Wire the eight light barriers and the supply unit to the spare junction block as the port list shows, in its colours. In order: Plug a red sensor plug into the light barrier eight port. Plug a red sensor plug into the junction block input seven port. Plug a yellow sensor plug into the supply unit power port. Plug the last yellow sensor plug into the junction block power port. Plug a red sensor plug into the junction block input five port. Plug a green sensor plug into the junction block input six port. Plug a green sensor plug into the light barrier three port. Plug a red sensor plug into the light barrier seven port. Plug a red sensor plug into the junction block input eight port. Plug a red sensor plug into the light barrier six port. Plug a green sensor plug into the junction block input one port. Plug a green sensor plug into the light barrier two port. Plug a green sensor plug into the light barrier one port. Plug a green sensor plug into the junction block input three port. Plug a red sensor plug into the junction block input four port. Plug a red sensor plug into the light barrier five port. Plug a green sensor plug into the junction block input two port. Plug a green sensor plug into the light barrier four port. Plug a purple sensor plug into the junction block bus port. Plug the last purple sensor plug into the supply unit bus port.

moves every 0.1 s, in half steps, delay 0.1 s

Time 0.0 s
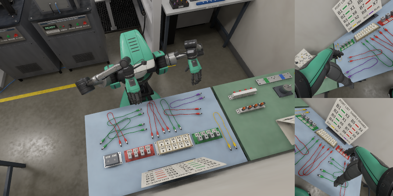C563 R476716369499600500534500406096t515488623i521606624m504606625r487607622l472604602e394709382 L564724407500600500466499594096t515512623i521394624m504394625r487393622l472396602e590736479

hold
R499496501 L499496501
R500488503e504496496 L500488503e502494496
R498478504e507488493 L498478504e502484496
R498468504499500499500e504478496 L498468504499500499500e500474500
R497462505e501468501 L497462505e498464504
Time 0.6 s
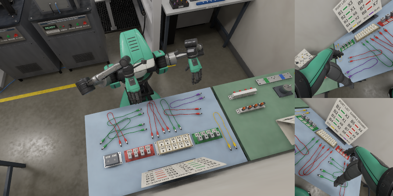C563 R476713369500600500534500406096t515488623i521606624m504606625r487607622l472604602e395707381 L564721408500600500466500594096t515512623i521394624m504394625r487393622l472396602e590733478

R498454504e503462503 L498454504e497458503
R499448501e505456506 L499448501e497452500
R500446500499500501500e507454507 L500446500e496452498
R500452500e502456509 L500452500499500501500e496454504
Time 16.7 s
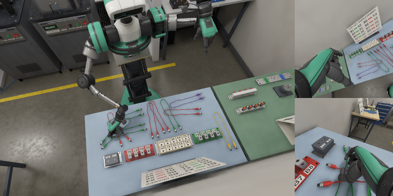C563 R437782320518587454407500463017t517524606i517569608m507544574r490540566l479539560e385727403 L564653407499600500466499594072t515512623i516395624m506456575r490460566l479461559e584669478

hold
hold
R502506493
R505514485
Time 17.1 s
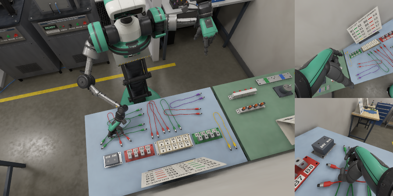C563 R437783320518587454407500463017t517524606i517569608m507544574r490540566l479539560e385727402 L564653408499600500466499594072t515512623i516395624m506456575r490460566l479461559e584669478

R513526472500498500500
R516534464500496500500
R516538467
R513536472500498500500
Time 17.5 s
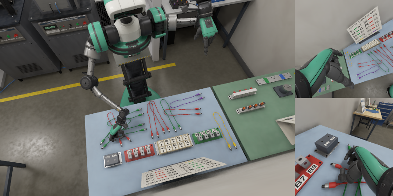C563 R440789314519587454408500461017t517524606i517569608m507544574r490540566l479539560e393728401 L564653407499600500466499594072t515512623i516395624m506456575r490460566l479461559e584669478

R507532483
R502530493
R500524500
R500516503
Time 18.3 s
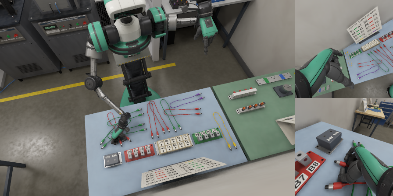C563 R441795311519587454408500461017t517524606i517569608m507544574r490540566l479539560e397730401 L564653408499600500466500594072t515512623i516395624m506456575r490460566l479461559e584669478

Rt500504500i500495500
hold
Rt500504501i500495501
Ri501496501
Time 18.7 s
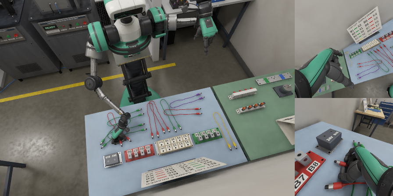C563 R441795311519587454408499461011t518528606i518564607m507544574r490540566l479539560e398730401 L564653408499600500466499594072t515512623i516395624m506456575r490460566l479461559e584669478

Ri501495500
Rt500503500i501495500
Rt499503500i500495500
Rt499504500i500495500
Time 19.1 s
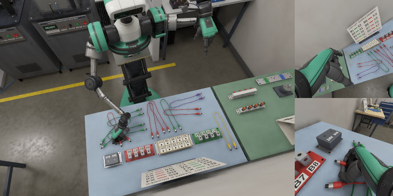C563 R441795311519587455408500461005t518531606i519558608m507544574r490540566l479539560e397730401 L564653408499600500466499594072t515512623i516395624m506456575r490460566l479461559e584669478

Rt499501499i500498499
Rt500507497i501493497m500500498r500500498l500500498
Rt501513494i503488493m500500497r500500497
Rt501514494i503487493m500500497r500500497l501500497
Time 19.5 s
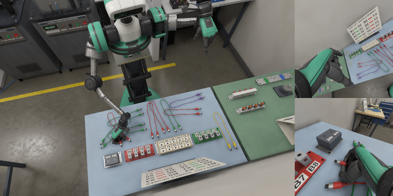C563 R441795311519587455408499461002t518533606i521557608m507544572r490540564l479539558e398730401 L564653408499600500466499594072t515512623i516395624m506456575r490460566l479461559e584669478

Rm500500497r500500497l501501497
Rm500500497r500500497
Rt501513494m500500497r500500497l500500498
Ri503487493m500500497r500500497l500500498
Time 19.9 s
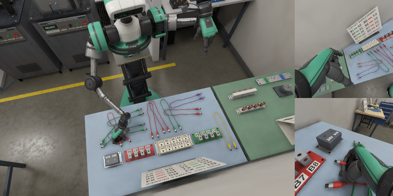C563 R441795311519587454408499461002t518533606i518557607m507544568r490540561l479540555e398730401 L564653408499600500466499594072t515512623i516395624m506456575r490460566l479461559e584669478

hold
Rm500500497r500501497l500501498
hold
Rm500500497r500501498l500501498
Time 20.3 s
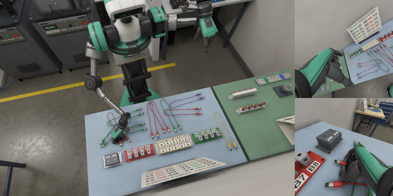C563 R441795311519587454408499461002t518533606i518557607m507544565r490541558l478541553e398730401 L564653408499600500466499594072t515512623i516395624m506456575r490460566l479461559e584669478

R500502500
R500498500
R500486500m500501499r500501499l500501499
R497474500t501511494i503488493
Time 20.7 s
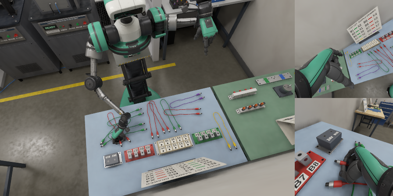C563 R441794311519587455408500461002t518534606i518557608m507544563r490542557l478541551e397730401 L564653407499600500466499594072t515512623i516395624m506456575r490460566l479461559e584669478

R499458501t501507497i502491496e479486492
R500450500t500506498i501493497r499501499
R500456500t501507497i502492496
R500468500t500506497
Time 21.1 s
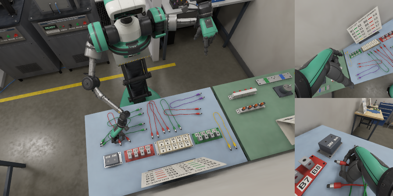C563 R441785311519587454408499461003t518533607i518557609m507545563r490543556l478542551e393727399 L564653408499600500466499594072t515512623i516395624m506456575r490460566l479461559e584669478

R500484500
Ri501492496
Rt501506497
hold
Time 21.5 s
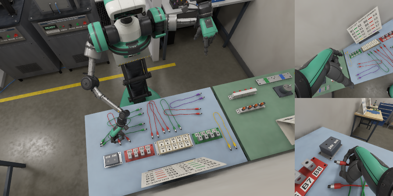C563 R441784311519587454408500461003t517533607i519558609m507545563r490543556l478542551e393727399 L564653407499600500466499594072t515512623i516395624m506456575r490460566l479461559e584669478

R500498500500498500500
R500492503501492501500
R497484505505486503500
R494472511511474506500
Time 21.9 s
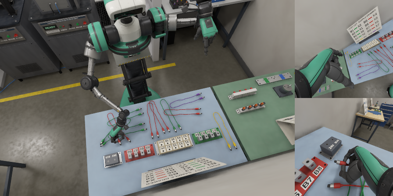C563 R441782312520588457410499456003t517533607i519558609m507545563r490543556l478542551e391726399 L564653407499600500466499594072t515512623i516395624m506456575r490460566l479461559e584669478

R491458514515462508500
R489446518518452514500t501507496
R489440521520446517500t501508496i501490495
R490438522520442520500t501510495i501489493e441448497
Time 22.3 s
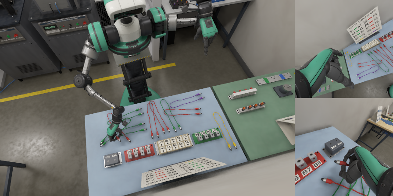C563 R439772316523594475428499430003t518533606i519557609m507545563r490543556l478542551e379720399 L564653407499600500466499594072t515512623i516395624m506456575r490460566l479461559e584669478

R490436522517440519500t502511495i502488493
R489436523514440522500t502512494i503487492
R489438526514442525500t502513493i503486492
R489438526510442526500
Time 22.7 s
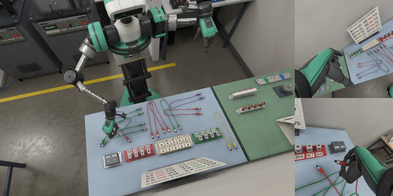C563 R436760322513599494463499407002t518534606i518557608m507545563r490543556l478542551e369710399 L564653407499600500466499594072t515512623i516395624m506456575r490460566l479461559e584669478

R489438526507440526500
R490438525504440526500
R491438526503442527500
R490440528498442528500t501511495i503488493
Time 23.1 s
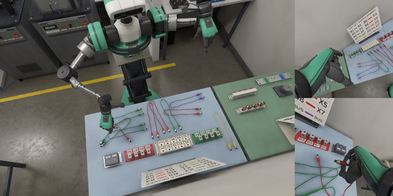C563 R434747328495600499505499400002t518534606i518557608m507545563r490543556l478542551e363702400 L564653407499600500466499594072t515512623i516395624m506456575r490460566l479461559e584669478

R490440528496442528500t501512494i503487492
R489440526494442527500t501513493i502486491
R490438528490442525500t501512494i502487492
R490438528487442525500t501511495i502488493
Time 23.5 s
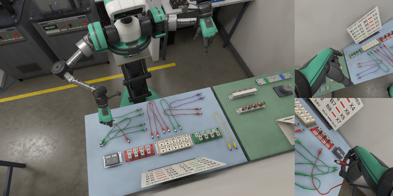C563 R431735333478597488545499411002t518534606i521557608m507545563r490543556l478542551e357695404 L564653407499600500466499594072t515512623i516395624m506456575r490460566l479461559e584669478

R490438528486442523500t502512494i500487492
R489438526483440520500t502513493i499486491
R490438525481442517500
R490434525479448516500i502486492
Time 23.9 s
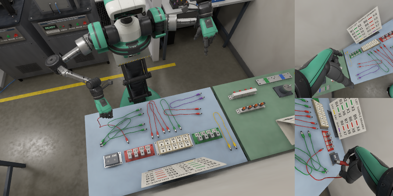C563 R429722337474590466578500438002t518534606i521557608m507545563r490543556l478542551e350687411 L564653407499600500466499594072t515512623i516395624m506456575r490460566l479461559e584669478

R489424526481454515500
R489412526484464512500
R490402525485474508500
R492392524488482505500
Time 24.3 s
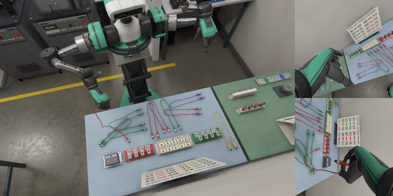C563 R427704342478582448592500461002t518534606i518557608m507545563r490543556l478542551e345680418 L564653408499600500466499594072t515512623i516395624m506456575r490460566l479461559e584669478

R490386522488488505500
R491384516488490505500
R492382512488492505500e513496472
R495382510489490502500e521496460
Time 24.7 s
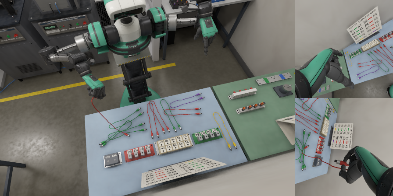C563 R425680346480577439595501469002t518534606i518557608m507545563r490543556l478542551e346678416 L564653408499600500466499594072t515512623i516395624m506456575r490460566l479461559e584669478

R497382508489490502500e530494452
R498396507490492504500t502511494i503488493e534492451 Le500504500
R500408503490494504500t502507497i502492496
R500434500493496504500t501509496i502490495
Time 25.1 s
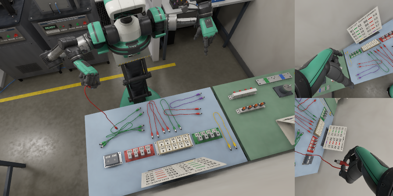C563 R425658346482571432597500475002t519534606i518557608m507545563r490543556l478542551e352676407 L564654407499600500466499594072t515512623i516395624m506456575r490460566l479461559e584669478

R500458500496496501500t501510495i502489494
R499480501t500506497i501492496
hold
hold
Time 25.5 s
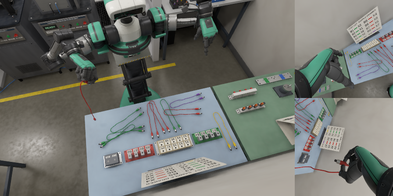C563 R425652346483570431597501477003t519533607i518557609m507545563r490543556l478542551e355675404 L564653407499600500466499594072t515512623i516395624m506456575r490460566l479461559e584669478

hold
hold
hold
hold
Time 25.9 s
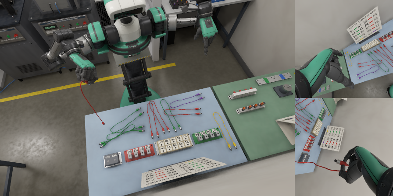C563 R425652346483570430597500477003t519533607i518557609m507545563r490543556l478542551e355675404 L564653407499600500466499594072t515512623i516395624m506456575r490460566l479461559e584669478

hold
hold
hold
hold
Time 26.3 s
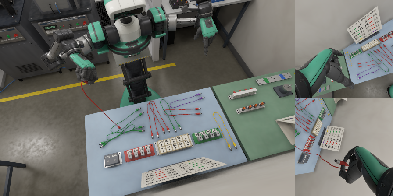C563 R425652346483570430597500477003t519533607i518557609m507545563r490543556l478542551e355675404 L564653407499600500466499594072t515512623i516395624m506456575r490460566l479461559e584669478

hold
hold
hold
hold
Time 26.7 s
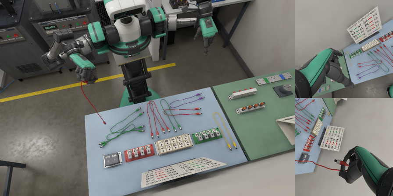C563 R425652346483570430597500477003t519533607i518557609m507545563r490543556l478542551e355675404 L564653407499600500466499594072t515512623i516395624m506456575r490460566l479461559e584669478

hold
hold
hold
hold
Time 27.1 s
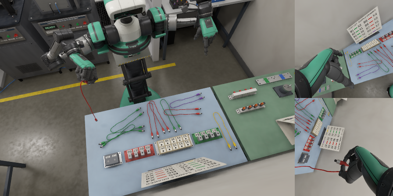C563 R425652346483570430597500477003t519533607i518557609m507545563r490543556l478542551e355675404 L564653407499600500466499594072t515512623i516395624m506456575r490460566l479461559e584669478

hold
hold
hold
hold
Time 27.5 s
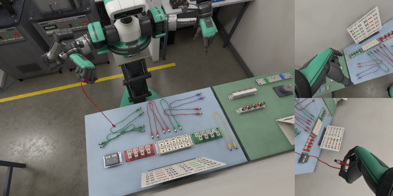C563 R425652346483570430597500477003t519533607i518557609m507545563r490543556l478542551e355675404 L564653407499600500466499594072t515512623i516395624m506456575r490460566l479461559e584669478

hold
hold
hold
hold
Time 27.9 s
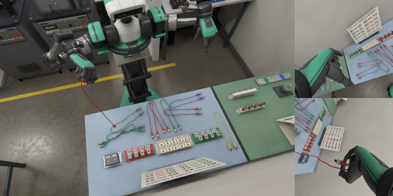C563 R425652346483570430597500477003t519533607i518557609m507545563r490543556l478542551e355675404 L564653407499600500466499594072t515512623i516395624m506456575r490460566l479461559e584669478

hold
hold
hold
hold
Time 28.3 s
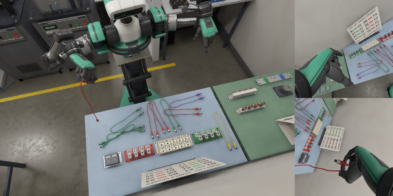C563 R425652346483570430597500477003t519533607i518557609m507545563r490543556l478542551e355675404 L564653407499600500466499594072t515512623i516395624m506456575r490460566l479461559e584669478

hold
hold
hold
Rt499506497i502492495
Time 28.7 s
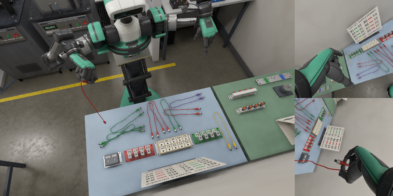C563 R425652346483570430597500477003t519533607i518557609m507545563r490543556l478542551e355675404 L564653407499600500466499594072t515512623i516395624m506456575r490460566l479461559e584669478

hold
hold
hold
hold
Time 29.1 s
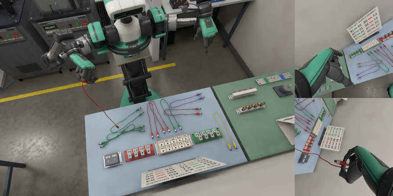C563 R425652346483570430597500477003t517533606i519557609m507545563r490543556l478542551e355675404 L564653407499600500466499594072t515512623i516395624m506456575r490460566l479461559e584669478

hold
hold
hold
hold
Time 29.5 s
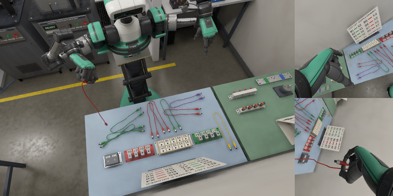C563 R425652346483570430597500477003t517533606i519557609m507545563r490543556l478542551e355675404 L564653407499600500466499594072t515512623i516395624m506456575r490460566l479461559e584669478

hold
hold
hold
hold
